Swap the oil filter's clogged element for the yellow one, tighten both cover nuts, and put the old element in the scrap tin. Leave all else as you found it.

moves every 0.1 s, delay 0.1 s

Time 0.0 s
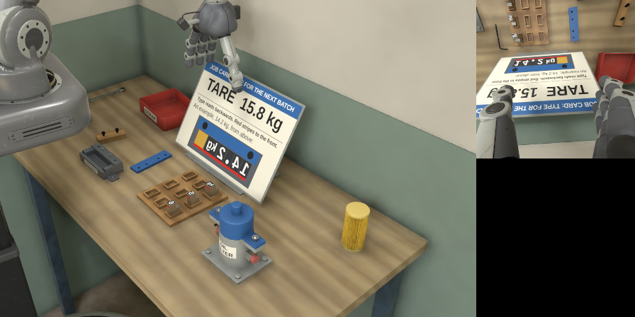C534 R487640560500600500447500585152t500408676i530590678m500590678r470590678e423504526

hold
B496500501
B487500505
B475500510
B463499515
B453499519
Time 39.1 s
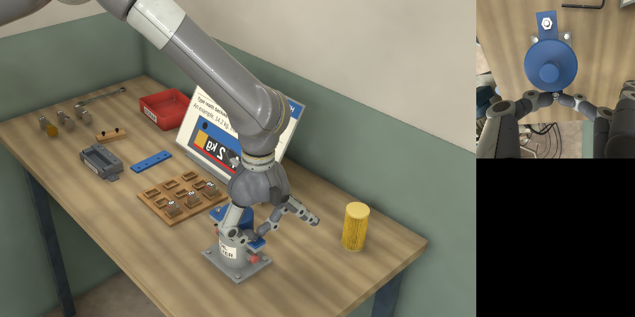C534 R508678448500600500585500553006t500484658i530622660m500514659r470621661e430556478

R500499501500451500500i500492506r500495503
R500499501500470500500i500492506m500494497r500496503
Rt500505498i500493505m500493497r500499501
Rt500506497i500494504m500492496r500500499
Ri500494503r500499500
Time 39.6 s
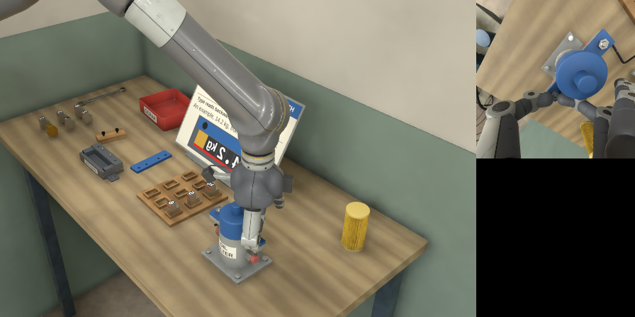C534 R508678449500600500522500598006t500484658i530611668m500513659r470610669e430552472

R500500500500500500500t500505498i500497502m500493497
Rt500502499i500502499m500498499r500501500
R500500500500503500500t500499500i500504498m500501500
R500500500500522500500t500497500m500502500
R500500500500543500500i500501499m500503500e499510517
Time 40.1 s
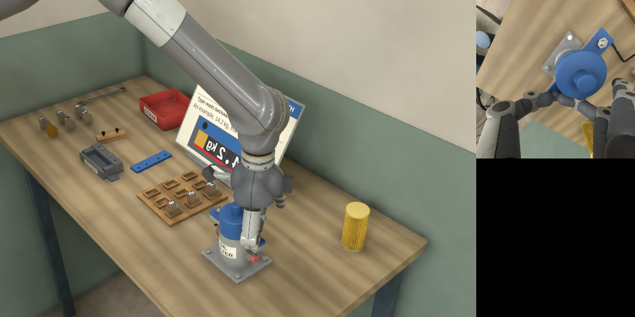C534 R508678449500600500528500596006t500484658i530609669m500514660r470611668e430552472

R500500500500552500500t500497500i500502498r500501499
R500500499500553500500t500505500i500515488m500496501r500514488
R500500498500553500500
R500500499500545500500m500495500r500513489e498512515
R500500501500507500500t500501499m500498499
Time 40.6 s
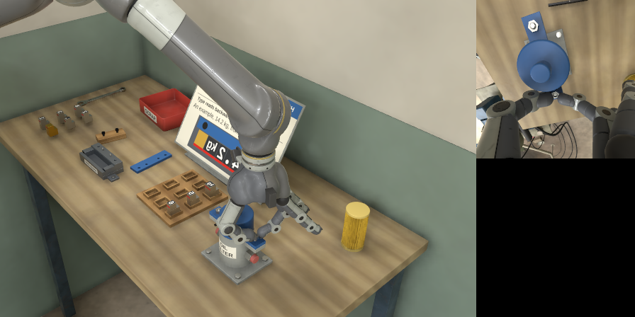C534 R508677448500600500596500529005t500484659i530622659m500513661r470618663e429558480

R500501502500467500500t500503498i500499501m500495497r500504496
R500501501500449500500t500505496i500493506m500492495r500499501
R500500501500446500500t500507496m500490494r500495504e502489484
R500500501500447500500t500506496i500492506r500493505
R500500501500451500500t500505497m500492496r500495503
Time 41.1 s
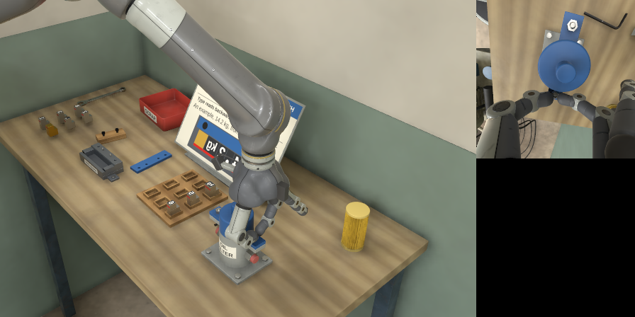C534 R508677449500600500556500583005t500484658i530618663m500513660r470616664e430555476

R500500501500470500500t500502499i500501499m500497499r500502499
R500500500500494500500t500499500i500505496m500501500r500506496
R500500500500522500500t500498500m500503500
R500500499500543500500t500496500i500503498m500504500e499510517
R500500499500552500500t500497500i500502499m500504500
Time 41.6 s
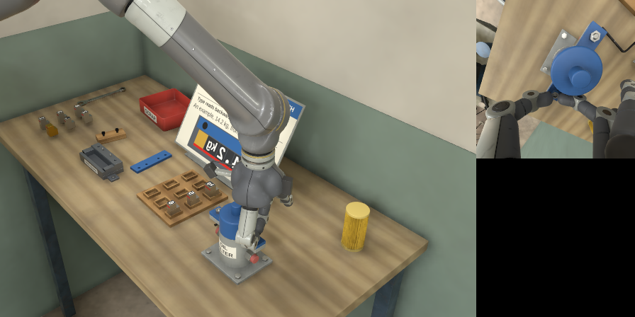C534 R508677449500600500545500589008t500483659i530619662m500514660r470618663e430552473

R500500500500553500500t500506499i500505496m500495499r500507494
R500500499500552500500t500506499i500504496
R500500499500545500500t500506500m500495500e498512515
R500500500500507500500t500501499m500499499r500502498
R500501501500467500500t500503497i500501499m500495497r500499501
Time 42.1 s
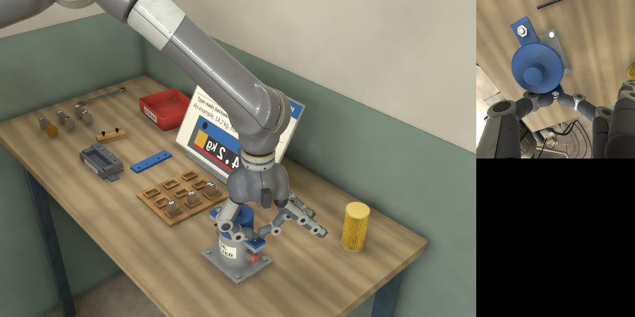C534 R508677448500600500597500522005t500484659i530621660m500513661r470624657e429559482

R500501501501450500500t500505496i500498502m500492495r500494505
R500500501501447500500t500506496i500494505m500490494r500493506e502489483
R500500501500447500500i500493506r500492506
R500500501500451500500t500505497i500495504m500492496
R500500501500469500500t500502499i500502499m500497499r500501499
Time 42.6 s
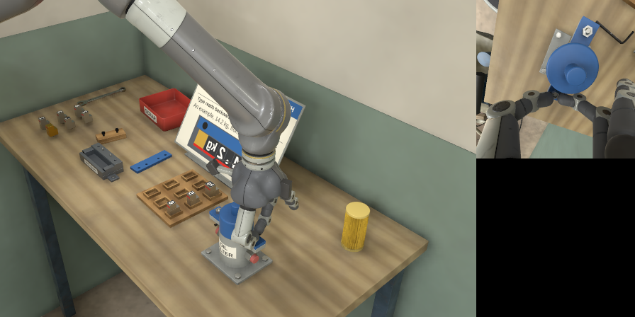C534 R508678449500600500539500592005t500484658i530614666m500513660r470616664e430554474

R500500500500493500500t500499500i500505496m500501500r500506496
R500500500500522500500t500498500m500502500
R500500500500544500500t500496500m500504500e499510517
R500500499500552500500t500497500
R500500499500553500500t500505500i500509492m500495500r500504497
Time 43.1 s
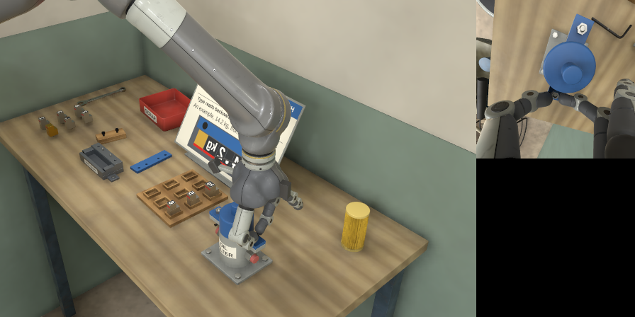C534 R508678449500600500562500578011t500482658i530615665m500516660r470621660e430554475

R499500499500553500500m500495500
R500500499500545500500m500495500e498513516
R500500501500507500500t500501499m500498499
R501501501500466500500t500503497i500503497m500495496r500499500
R501501501500449500500t500505496i500499501m500491495r500495504
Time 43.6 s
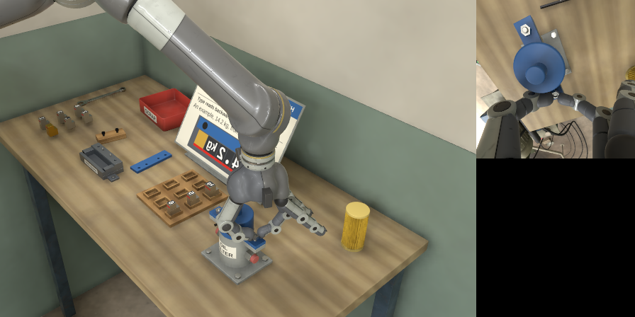C534 R508677448500600500594500535006t500484659i530620661m500513661r470623659e429559482

R500500501500447500500t500506496i500495504m500490494r500492506
R500500501500447500500i500493505r500493505e501489484
R500500501500451500500i500493505m500490495r500496503
R499500501500470500500i500493505r500499501
R499500500500490500500i500492505
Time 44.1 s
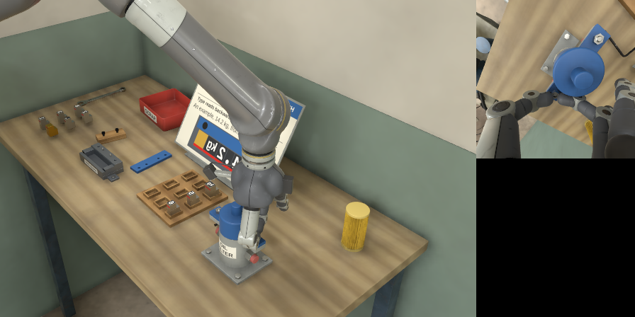C534 R508677449500600500525500597005t500484658i530612668m500513660r470608671e430553473

hold
hold
Rt500505497i500498501m500493496r500499500
R500500500500504500500t500502499i500501500m500497499
R500500500500523500500t500499500i500502499m500501500r500501500
R500500500500543500500t500497500m500502500e499509515
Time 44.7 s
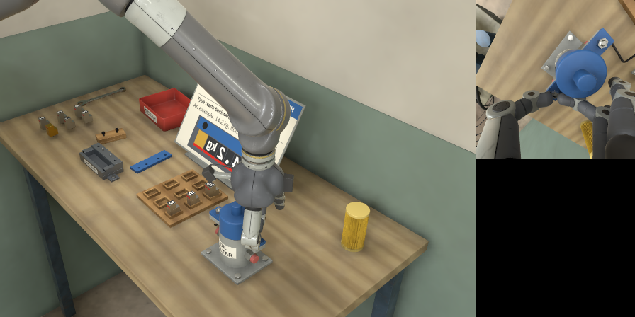C534 R508677449500600500524500597005t500484658i530605672m500513660r470607670e430552472

R500500499500551500500t500496500m500504500
R500500499500552500500t500505500i500519485m500499500r500516487e498512518
R500500499500553500500m500499500
R500500500500546500500m500499500
R500500501500507499500t500501498i500505496m500498499r500504497
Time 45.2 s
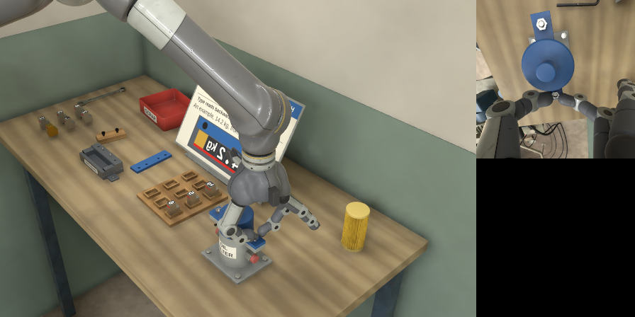C534 R508677448499600500593501537007t500484659i530619662m500514660r470620661e429558481

R501501502500466500500t500502497i500497502m500495497r500497503e501494492
R501500502500449500500i500494505r500493506
R501500501500446500500t500504497i500492506m500494497r500493506
R500500501501447500500t500505497i500493505m500493497r500492506
R500500501501451500500t500504498m500495498r500495504e501491484
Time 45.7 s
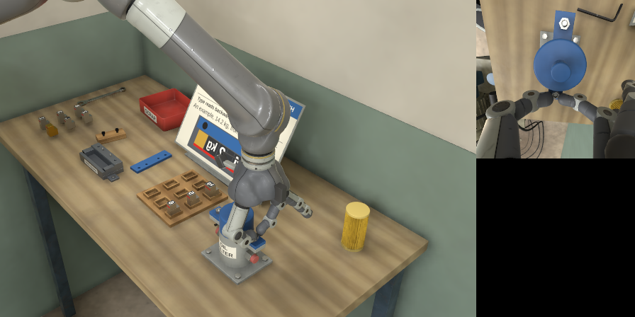C534 R508677448500600499564500577007t500484658i530618662m500514660r470619662e430555476

R500500501500470500500t500501499i500502499m500498499r500501499
R500500501500493500500t500499500i500505497m500501500r500505496
R500500500500521500500t500497500i500504497m500502500
R500500500500544500500m500503500
R500500500500552500500i500502498r500503498
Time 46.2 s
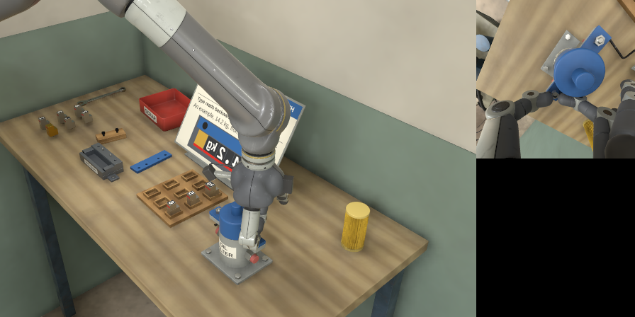C534 R508677449500600500535500593008t500483658i530619662m500515660r470618662e430553473

R500500499500553500500t500505500i500506495m500496500r500506495e499513518
R500500498500553500500
R500500500500546500500t500505500m500495500
R500500501500512500500t500501499m500499500r500501499
R500500501500476500500t500503497i500498502m500496497r500499501e501495494
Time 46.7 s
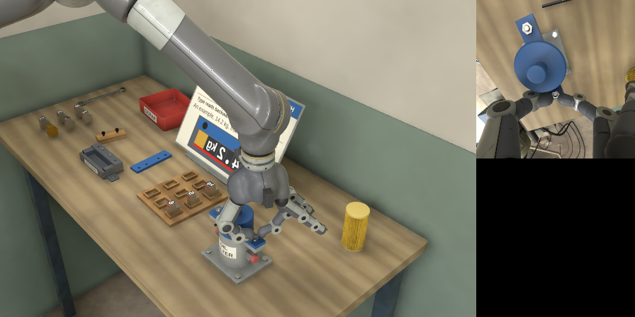C534 R508677448500600500598500522006t500484659i530624657m500513661r470624657e429559482

R501500501500460500500t500505496i500494505m500492495r500495505
R501500501500457500500t500506496i500493506m500490494r500492507
R500500501500457500500i500492506r500492506
R500500501500461500500t500505497i500495504m500493496r500496503e501492489
R500500501500476500500t500502499i500501499m500497499r500502498
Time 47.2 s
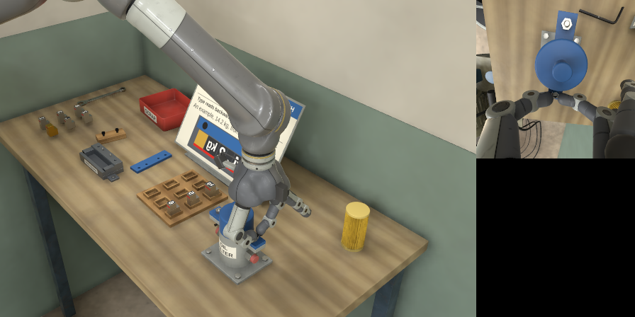C534 R508677448500600500563500577007t500484658i530617663m500514660r470617663e430555476

R500500501500495500500t500499500i500505496m500501500r500506496
R500500500500517500500t500497500m500502500
R500500500500535500500t500497500m500503500
R500500499500542500500i500502498m500503500r500501499
R500500499500542500500i500503498r500503497e499512514
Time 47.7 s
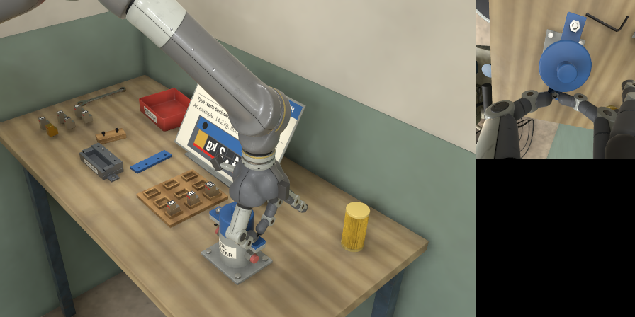C534 R508677449500600500562500579009t500482658i530620661m500515660r470621660e430555477

R499501499500542500500i500503497
R499502500500539500500i500503498r500505496
R500502500500523500500
R500501500500507500500
hold
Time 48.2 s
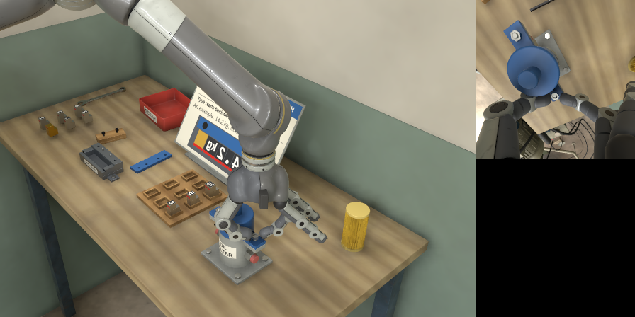C534 R508678448500600500599500512013t500481658i530625657m500517660r470623658e429560483

hold
Rt500505500m500495500
hold
Rt500500499m500495500
Rt500501499m500498499r500499500
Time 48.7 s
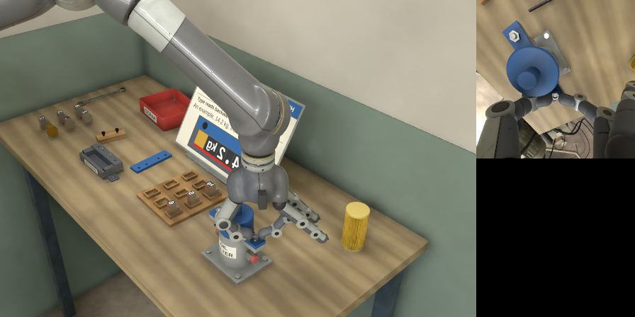C534 R508678448500600500599500512008t500483659i530624658m500514661r470625657e429560483

Rt500503498i500498501m500495497r500497503
Ri500496503r500493506
R500500500500498500500t500504498i500496504r500493506
R500500500500488500500i500499501
R500499500500477500500r500495504e500495496
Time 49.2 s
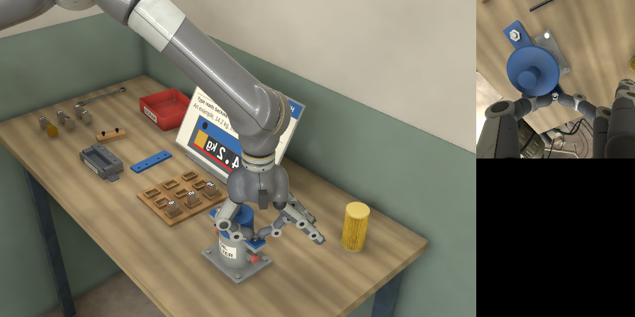C534 R508678448500600500599500513007t500483658i530617664m500513660r470619662e429560483

R500498501500466500500i500499501r500495503
R500498501500459500500m500494497r500496503
R500496501500461500500t500504498i500497502m500493496r500495503
R500495501500468500500t500505498i500497503m500493496r500493504
R500494500500481500500t500505498i500496503m500493497r500493504
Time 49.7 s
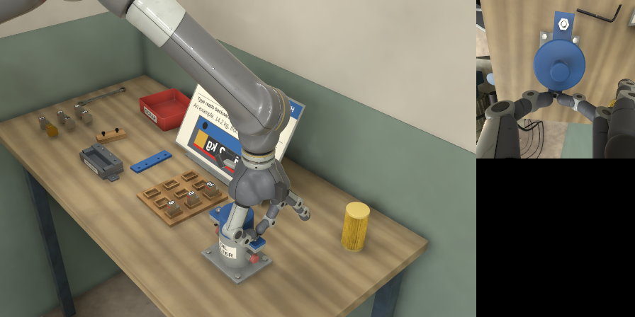C534 R508677449500600500568500574006t500483658i530615665m500512660r470611667e429555478

R500493500t500506497i500495503m500492496r500492505
Rm500491496r500493504
Rt500507497i500498501m500490495r500492504
hold
Ri500503498r500495502
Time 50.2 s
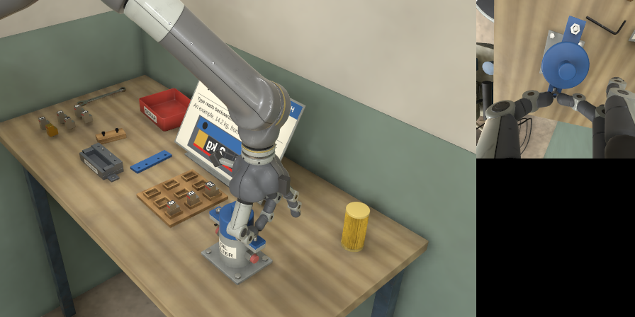C534 R508675449500600500559500581005t500484658i530605672m500512660r470599674e429552476

R500498500
R500491500
R500485499
R501489494501501500500e498495498
R503498489502503499500e502501494
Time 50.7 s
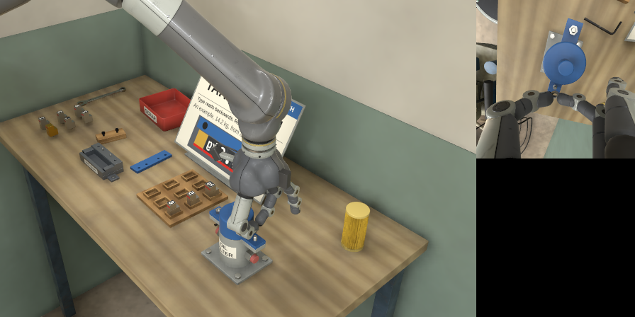C534 R508670448500600500559500580005t500484659i530605673m500512660r470596675e428550476

R506510483502505498500
R508519479503506497500
R509526474504507496500
R510531470504508495500
R511534469505509495500i500503498r500499501
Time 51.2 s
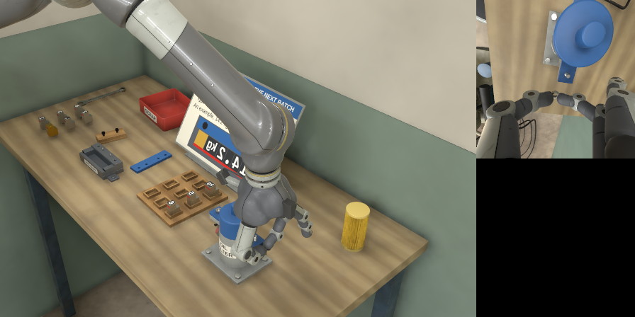C534 R512680437505600505568493573005t500484659i530605672m500512660r470596675e432555468

R510534472505508496500
R506533480503506497500
R504531490502503498500e506523488
R502526496e504520494
R500520499500500499500e503515498
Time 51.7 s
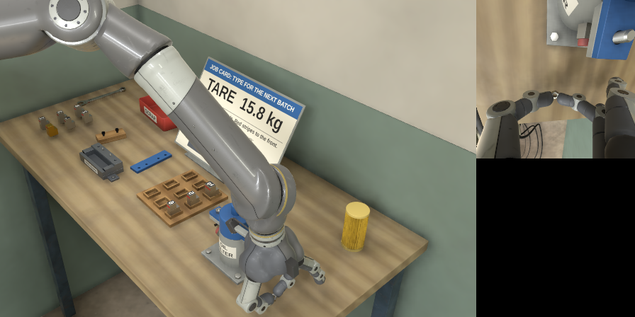C534 R516698426511599510575485565005t500484659i530604673m500512660r470595676e438569455

R499510500
R500502500
hold
hold
Rt500503498i500502499m500495498
Rt500499500i500501500m500499500
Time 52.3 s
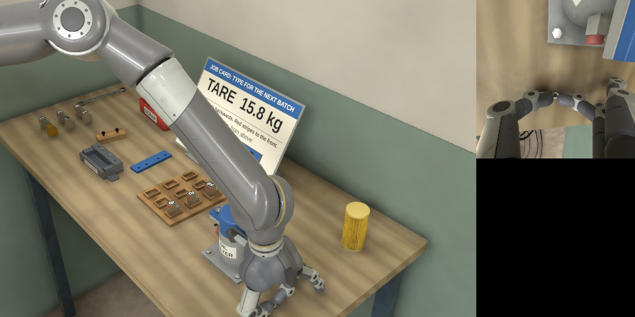C534 R516701426512599510575485565005t500484659i530605673m500513660r470595676e438573455

Rt500498500m500502500
Rt500497500m500503500
Rt500496500i500501499m500505500r500502499
Rt500498500i500508494m500503500r500515492
Ri500511492r500517491
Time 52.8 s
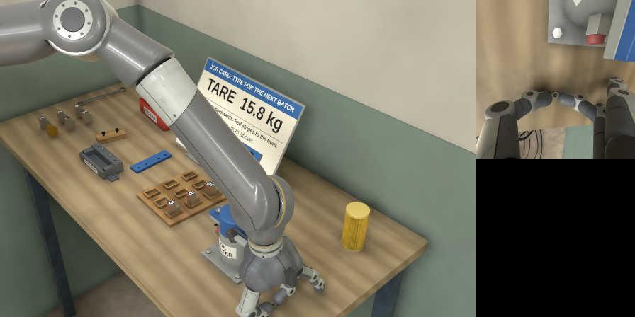C534 R516702426512599510575485565011t500481658i530604673m500515661r470595676e438573455

Ri500519486r500516490
Rr500515489
Ri500510492r500513490
Ri500505495
Ri500504496
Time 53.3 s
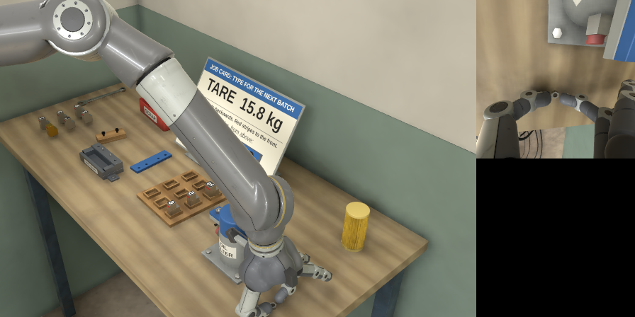C534 R516702426512599510575485565013t500480658i530620661m500517661r470620661e438573455

Rt500500499
R500494500r500501499
R500482500
R499471502500501500500
R497464504500502500500
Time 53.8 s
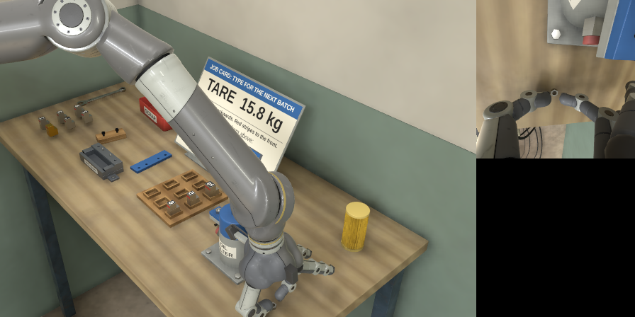C534 R516698426512599510575484565013t500480658i530624657m500517661r470624657e438570455

R494461510500504501500
R489460519499507503500
R484461526499510504500
R482463531499512504500e482473536
R480466533499513504500
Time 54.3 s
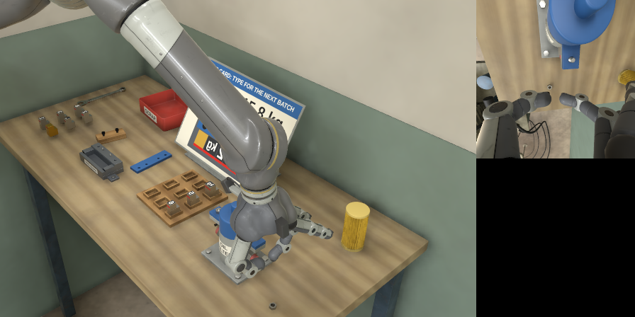C534 R511677433511599508582487556013t500480658i530624657m500517661r470625657e431552465

R479470535499514505500
R478473537498515505500
R477478539498516505500
R476484540498516505500
R477492539498515504500e478497536
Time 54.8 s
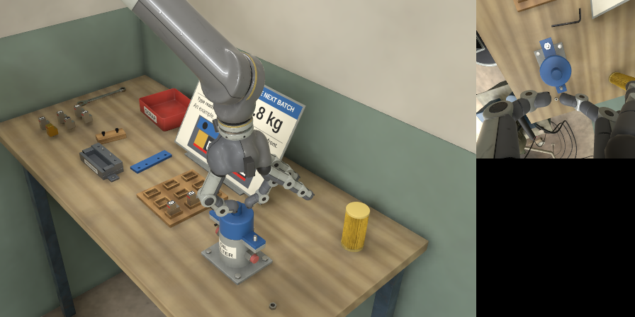C534 R499661453505600504595494531013t500480658i530624657m500517661r470625657e419540485

R481500534498513504500
R485508525498510503500
R490516515499506502500
R495523507500503501500
R499525503
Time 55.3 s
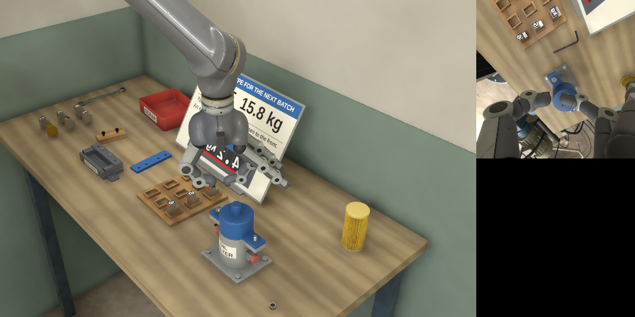C534 R490662469500600500600500509013t500480658i530624657m500517661r470625657e411541499

R500522501
R500516500500500500500
hold
hold
hold
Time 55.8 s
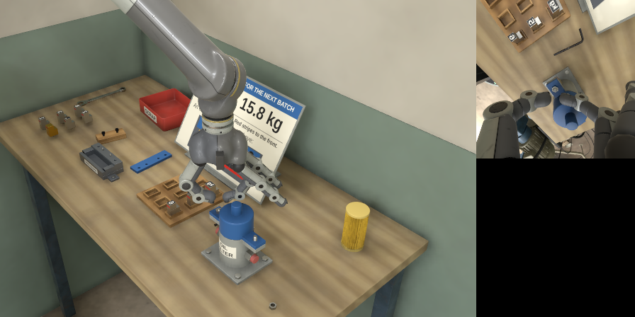C534 R489672470500600500600500508013t500480658i530624657m500517661r470625657e414546500

hold
R500506500
R500511500
R500511500
R500509500
R499508500
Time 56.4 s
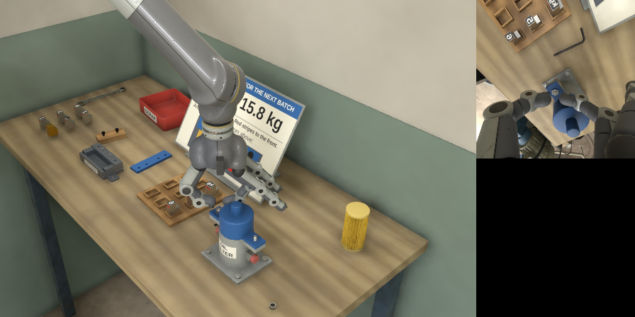C534 R489675470500600500600500508013t500480658i530624657m500517661r470625657e415548500

R500506500
R500504500e500505503
R500502500
hold
R500500500
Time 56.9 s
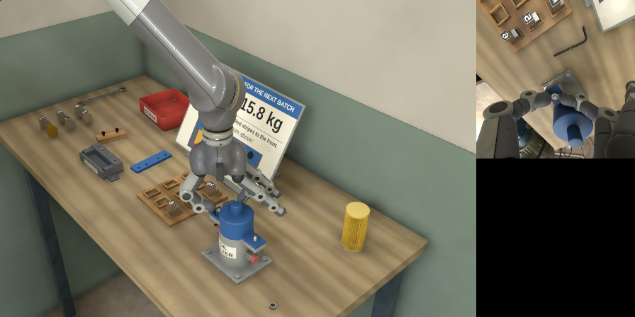C534 R489679470500600500600500508013t500480658i530624657m500517661r470625657e416551500

Rt500505500m500494499
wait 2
Rt500499500m500499500
Rt500501499i500499501m500496498r500498501
Rt500503498i500494505m500492496r500494505
Rt500505497i500493506m500490495r500493506
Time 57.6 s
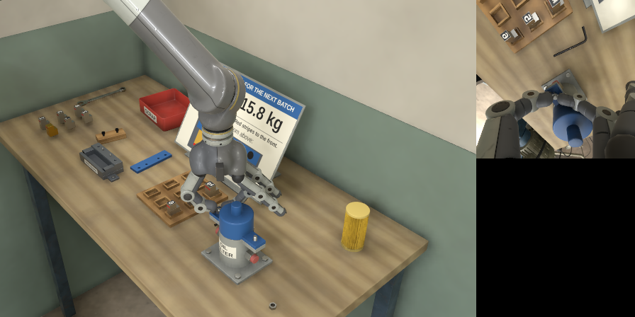C534 R489679470500600500600500508006t500483658i530624657m500513660r470624658e416551500

Ri500492506r500492506
Rt500506497i500492506r500492506
Ri500492506r500492506
Ri500492505r500492505
Ri500492505r500492505
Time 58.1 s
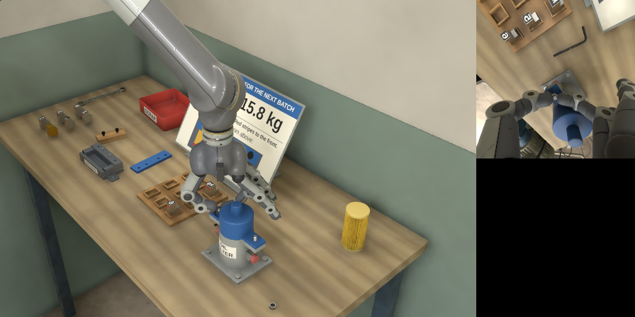C534 R489679470500600500600500508006t500484658i530613666m500513660r470613666e416551500

Ri500492505r500492505
R499500500500488500500i500492505r500492505
R499500500500467500500i500492504r500492504
R499500500500454500500
R499500500500450500500i500495502r500496502e505487481
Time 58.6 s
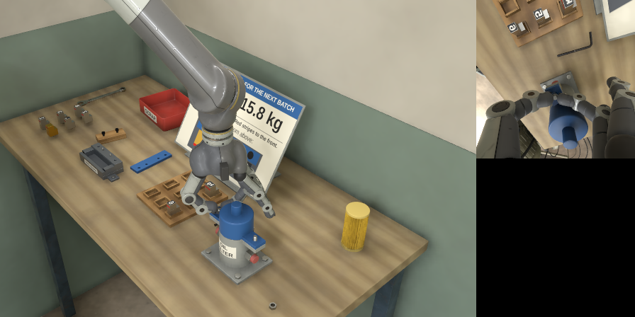C534 R489679470500600500595500532005t500484658i530600674m500513660r470600674e417548497

R498500500500449500500m500489494r500497501
R498500500500449500500
R498500499500461500500t500503498m500495497r500499500
R499500500500482501500t500500499i500501500m500499500r500502499
R499500500500508501500t500498500m500502500e500504505
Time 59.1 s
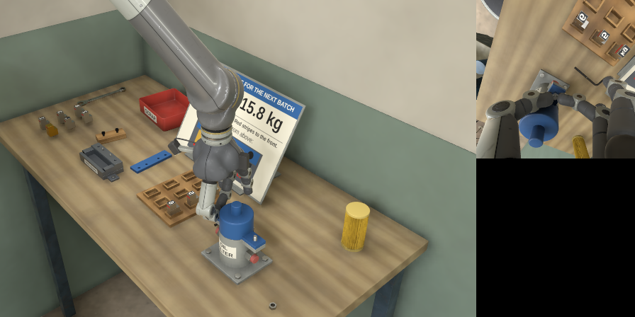C534 R489678470501600500532500595005t500484658i530596676m500513660r470595676e419541486

R500500500500533500500t500497500m500503500
R500501500500548500500t500497500m500504500
R501500500500551500500i500509495r500510495e495514522
R501500500500551500500t500506500i500528481m500495500r500528482
R501500501500551499500t500506500
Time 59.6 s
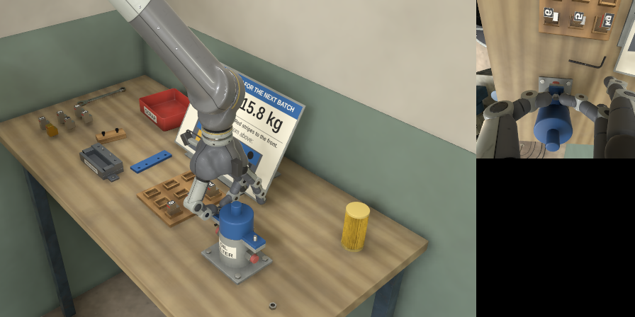C534 R489679470499600500580501560012t500481658i530599675m500517660r470599674e417546494

hold
R500500500500485500500t500500499m500498498e501497496
R499501500500457501500t500503497i500498502m500495496r500499500
R499501499500449500500t500505496i500493506m500491495r500495505
R499500499500448500500m500490495r500493506e505486479
